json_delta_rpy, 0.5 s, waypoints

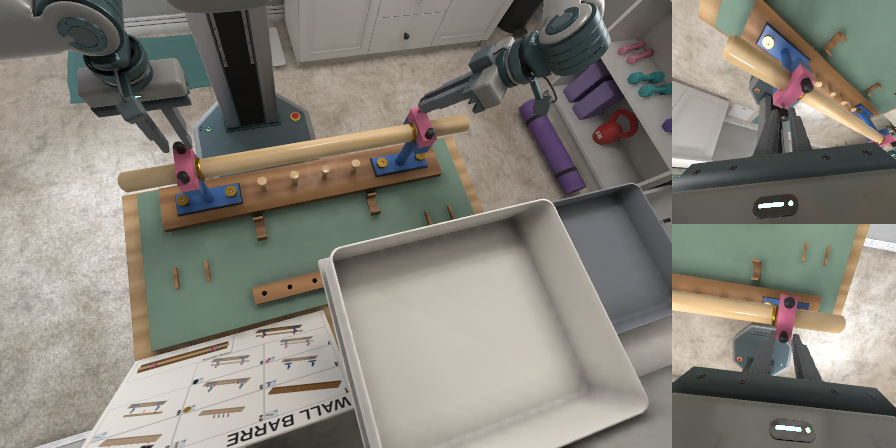R 468 -137 242, 0 0 -100, 0 -100 0, 30. L 471 380 252, -36 -37 -86, 71 -70 0, 18. Base. Camera 838 16 772, -27 18 -95, 25 96 11

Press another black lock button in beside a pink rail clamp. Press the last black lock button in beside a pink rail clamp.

{"right": {"position": {"x": 1.3, "y": 20.9, "z": 78.1}, "rotation": {"roll": -0.1, "pitch": 0.0, "yaw": 0.0}}, "left": {"position": {"x": 0.2, "y": 0.5, "z": 0.7}, "grip": 0.00}}
